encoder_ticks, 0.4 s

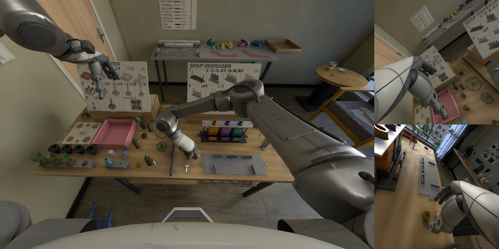R joints 81 14 -99 77 -82 98 18, 447 -3 72, -1 0 -100, -50 -87 1, 61, tips 12 12 134, 26 89 135, 7 89 135, -11 44 71. L joints 62 80 -30 118 -103 89 -130, 538 287 425, 0 0 -100, -100 0 0, 104, tips 9 10 133, 25 -112 135, 6 -113 135, -11 -113 131. Torso joints 793. Base. Head 0 50. Camera 133 4 687, 64 0 -77, 0 -100 0
2965,2207,921,2919,1114,3161,2252,61,12,12,134,26,89,135,7,89,135,-11,44,71,2749,2959,1707,3388,872,3064,565,104,9,10,133,25,-112,135,6,-113,135,-11,-113,131,793,0,0,2048,2049,2617

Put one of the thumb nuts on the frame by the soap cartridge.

2954,2200,914,2906,1104,3150,2249,61,13,12,134,26,89,135,7,90,135,-11,44,71,2748,2960,1708,3388,873,3063,565,104,9,10,133,25,-112,135,6,-113,135,-11,-113,131,793,0,0,2048,2050,2617
